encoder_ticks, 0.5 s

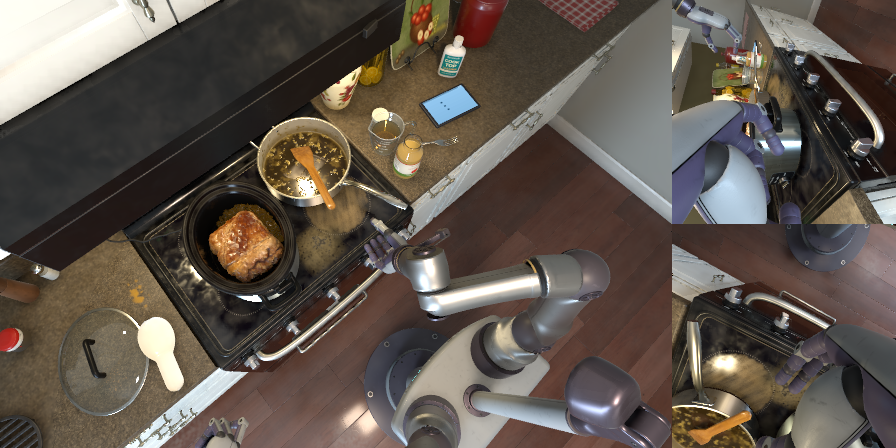R joints -53 19 98 -43 68 -102, 479 -45 249, 91 -18 -37, -36 12 -93, 56, tips 17 15 136, 26 87 138, 6 88 138, -15 88 134. L joints 42 14 56 38 95 -141, 411 535 206, 64 4 -76, -6 100 0, 25, tips 17 -19 117, 26 -84 117, 6 -37 98, -11 -31 88. Camera 303 252 1173, 27 -24 -93, -69 -73 -1
1449,2268,3161,1563,2821,892,56,17,15,136,26,87,138,6,88,138,-15,88,134,2526,2205,2688,2476,3124,447,25,17,-19,117,26,-84,117,6,-37,98,-11,-31,88

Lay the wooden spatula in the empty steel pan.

done
